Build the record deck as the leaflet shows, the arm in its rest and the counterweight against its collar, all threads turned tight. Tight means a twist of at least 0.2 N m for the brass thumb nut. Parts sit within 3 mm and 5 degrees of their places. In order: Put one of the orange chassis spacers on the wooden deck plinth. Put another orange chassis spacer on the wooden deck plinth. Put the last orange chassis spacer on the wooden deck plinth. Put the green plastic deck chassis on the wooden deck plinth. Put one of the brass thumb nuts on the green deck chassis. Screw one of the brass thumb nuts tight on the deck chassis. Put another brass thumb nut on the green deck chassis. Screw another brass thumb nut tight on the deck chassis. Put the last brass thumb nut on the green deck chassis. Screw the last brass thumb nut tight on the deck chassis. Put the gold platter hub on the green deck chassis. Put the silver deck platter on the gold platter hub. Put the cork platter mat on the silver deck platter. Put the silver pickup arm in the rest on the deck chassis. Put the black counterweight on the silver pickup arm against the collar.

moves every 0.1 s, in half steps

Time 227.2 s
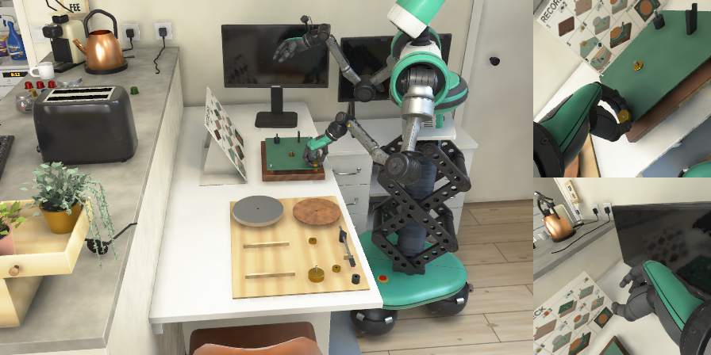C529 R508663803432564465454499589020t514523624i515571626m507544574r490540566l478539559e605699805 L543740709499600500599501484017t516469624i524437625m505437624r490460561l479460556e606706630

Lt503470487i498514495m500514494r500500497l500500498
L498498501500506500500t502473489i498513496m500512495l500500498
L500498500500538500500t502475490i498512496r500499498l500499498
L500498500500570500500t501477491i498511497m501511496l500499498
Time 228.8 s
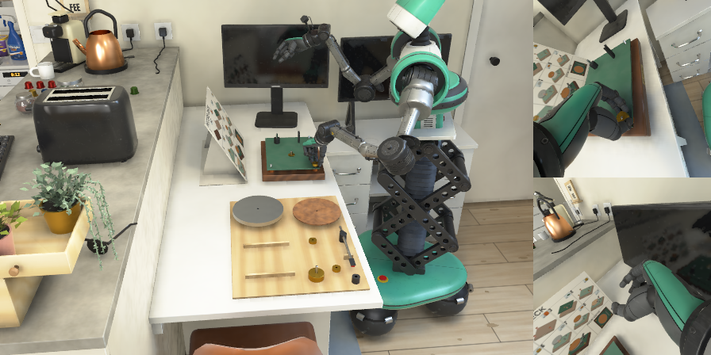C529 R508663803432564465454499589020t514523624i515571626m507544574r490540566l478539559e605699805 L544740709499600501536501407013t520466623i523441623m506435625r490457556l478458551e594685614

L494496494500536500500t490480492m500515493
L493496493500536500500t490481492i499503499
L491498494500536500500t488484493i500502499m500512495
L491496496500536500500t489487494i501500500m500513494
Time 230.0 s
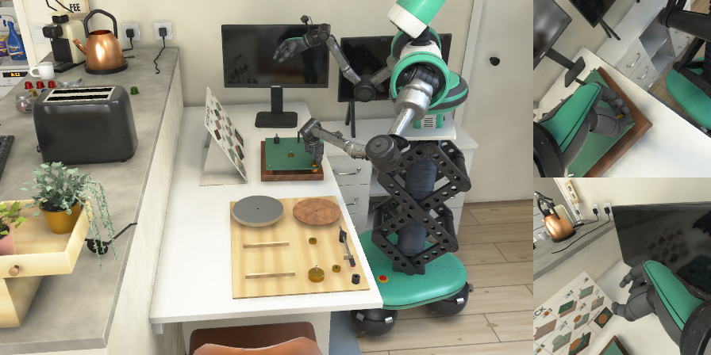C529 R508663803432564465454499589020t514523624i515571626m507544574r490540566l478539559e605699805 L544740708500600502474501403002t521458622i522445623m506438625r490457556l478458551e586686620

Lt495502500i501498501m500505498
Lt495504501m500504499
Lt494505501i501497501m500503499r500501502l501501501
Lt494505502r500502503l501502503e505516509
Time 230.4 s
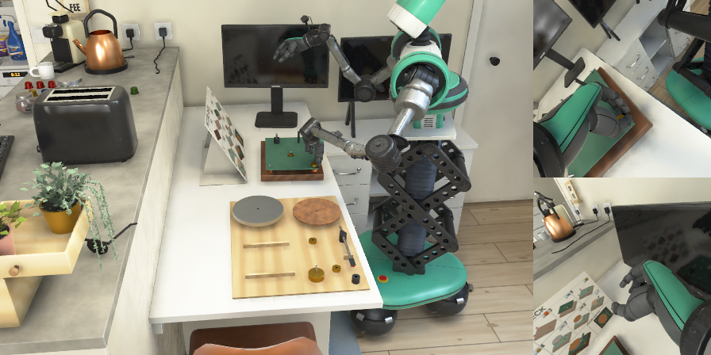C529 R508663803432564465454499589020t514523624i515571626m507544574r490540566l478539559e605699805 L544740708500600502474502403005t522460622i523442624m507438626r490457557l479458552e586687620

L493500500t494506502i500498501m500502499r500502504l501502504e518534517
Lr500501504l500501504e525544525
Li500499500r500501504e526546531
Lt493505501i500499500l500500502e527548535
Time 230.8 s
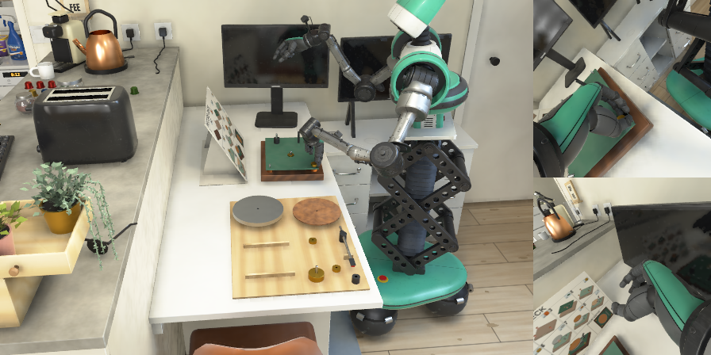C529 R508663803432564465454499589020t514523624i515571626m507544574r490540566l478539559e605699805 L544740708500600502474502403007t522462623i523441625m507439625r490459562l478460556e591695624

Lr500500502l500501502e521538530
Lt493506501r500500502
hold
Ll501500501
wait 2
Lt493507502i500498501m499499500r500500501
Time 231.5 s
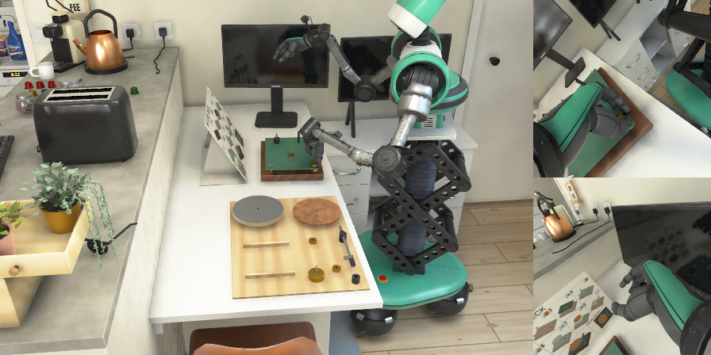C529 R508663803432564465454499589020t514523624i515571626m507544574r490540566l478539559e605699805 L544740708500600502474502403007t522462623i523440625m507439625r490460564l479461558e594699628

Lt493513502i500492501m500493500l500500501
Lt493519502i500486500m500487500r500500501
Lt493520502i500486500m500487500r500500501l500500501
Lt495514500m500491500
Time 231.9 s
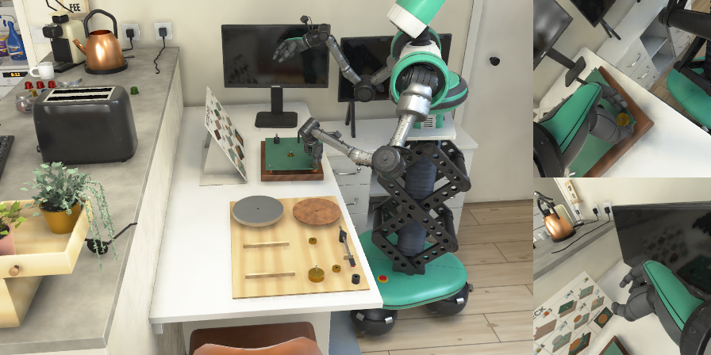C529 R508663803432564465454499589020t514523624i515571626m507544574r490540566l478539559e605699805 L543740708500600502474502403035t516478625i523428625m507428625r490460565l479461559e593699628

Lt499506500
Lt500502500
Lt500499500
hold
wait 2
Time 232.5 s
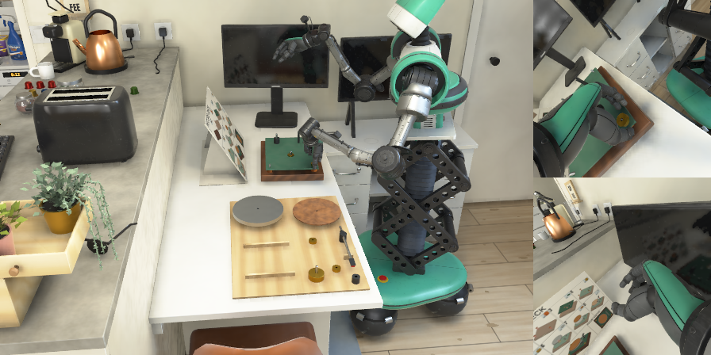C529 R508663803432564465454499589020t514523624i515571626m507544574r490540566l478539559e605699805 L543740708500600502474501403044t515483625i523424626m507424625r490460566l479461559e593699628

hold
L500492500
L502482499
L499466494500496500500
L497450488500490500500t500499500i500501500
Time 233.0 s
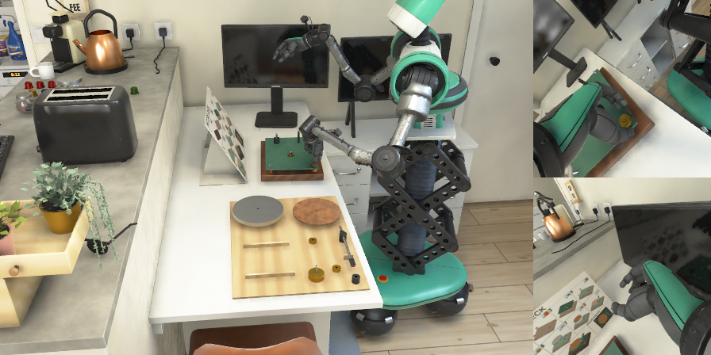C529 R508663803432564465454499589020t514523624i515571626m507544574r490540566l478539559e605699805 L543736707500600502475501403044t515483625i523424626m507424625r490460566l479461559e593698627

L495440477500480500500t500497500i500502500m500501500
L493440466500472500500t501489498i500506499m500505499r500500499l500500499
L492446456499466498500t500496500i500502500m500502500r499500500l500500501
L491452447499462498500t501489498i500506499m500506499r500500498l500500499
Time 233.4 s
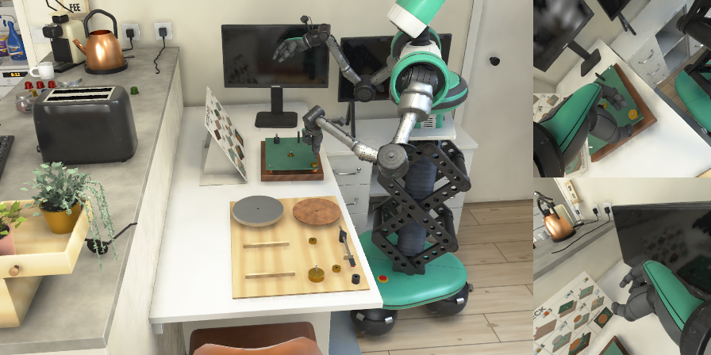C529 R508663803432564465454499589020t514523624i515571626m507544574r490540566l478539559e605699805 L542724701500600501494501400033t515475624i523428625m506427625r490460565l479461559e596694620

L491458440500462500500t500504500i500499500m500500501r500500501l500500501e539472457
L493464436500462500500t500504500
L494468433500462500500
L494472433500462500500m500499500
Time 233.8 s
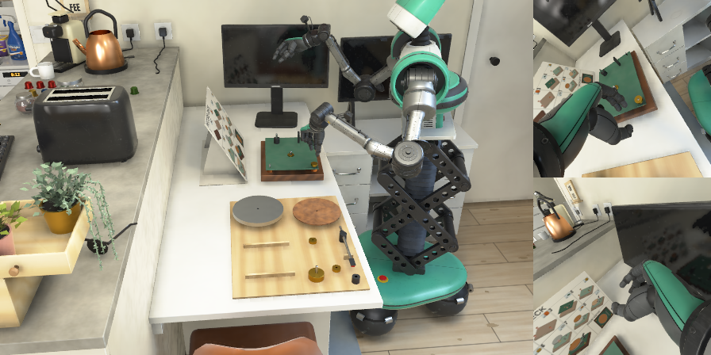C529 R508663803432564465454499589020t514523624i515571626m507544574r490540566l478539559e605699805 L540716687499600501523502403036t515478624i523428625m507427626r490460566l478461560e605687611

L493476431499462498500
L495478430499462498500
L496482429499462498500
L496484429499462498500
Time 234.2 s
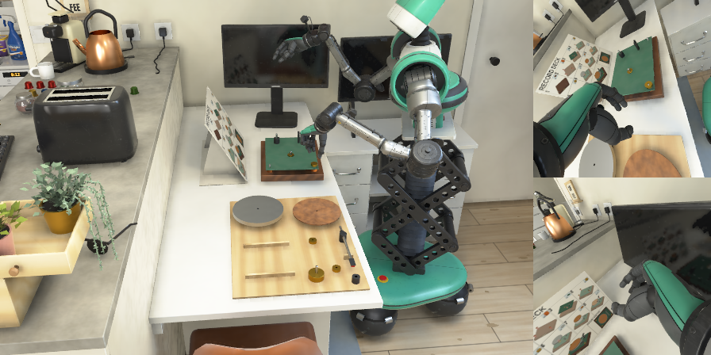C529 R508663803432564465454499589020t514523624i515571626m507544574r490540566l478539559e605699805 L539711673499600502549502413037t515479624i523427625m507427625r490460566l478461560e616686607

L496486429497462499500
L496488429497462499500
L496490429499462498500
L498492428499462498500
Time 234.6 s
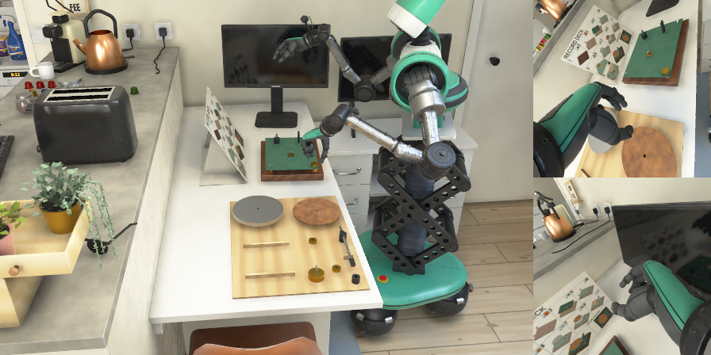C529 R508663803432564465454499589020t514523624i515571626m507544574r490540566l478539559e605699805 L538708660499600501569501427037t515479624i523427625m507427625r490460566l478461560e626689609

L498494428499462498500
L499496430500462500500
L499498430500462500500
L501498429497462499500
